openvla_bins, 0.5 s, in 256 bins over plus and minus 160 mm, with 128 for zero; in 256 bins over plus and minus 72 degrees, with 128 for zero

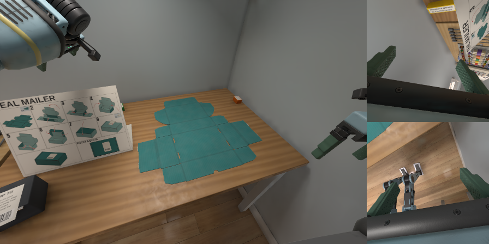R 409 84 346, -7 75 65, 100 4 7, 110. L -433 -219 459, -72 23 65, -31 73 -61, 110. Base. Head -8 42. Camera 1325, 0 -74 -67

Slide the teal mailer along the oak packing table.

147 140 144 125 130 147 255 128 128 128 128 128 128 255 128 128 128 128 128
